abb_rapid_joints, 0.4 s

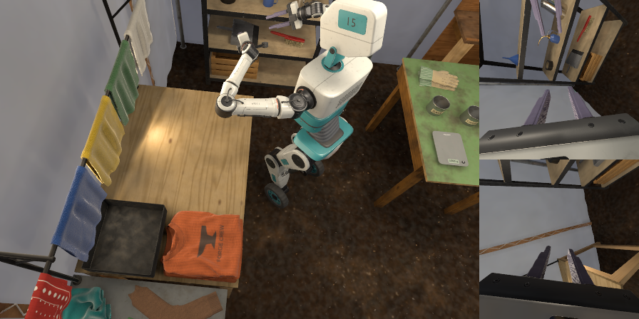R joints 87 58 -73 122 63 -51 -33, 555 -109 1096, 71 50 -50, -57 -1 -82, 44. L joints 99 58 -87 124 -119 47 -25, 552 99 1096, 72 -49 -49, -57 -1 -82, 46. Torso joints 336. Base. Camera -382 1042 2304, 31 -34 -89, -67 -74 6
T_ROB_R: MoveAbsJ [86.9,58.0,-73.1,122.5,63.2,-51.5,-33.2], vmax, fine, tool0;
T_ROB_R: g_MoveTo 43.8;
T_ROB_L: MoveAbsJ [98.8,57.6,-87.0,123.5,-119.3,47.0,-24.7], vmax, fine, tool0;
T_ROB_L: g_MoveTo 45.8;
Set_torso [336.4];
Set_base [0.0,0.0,0.0];

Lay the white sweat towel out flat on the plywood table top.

T_ROB_R: MoveAbsJ [86.9,57.9,-73.1,122.6,62.9,-51.6,-33.0], vmax, fine, tool0;
Set_base [38.3,4.4,14.3];
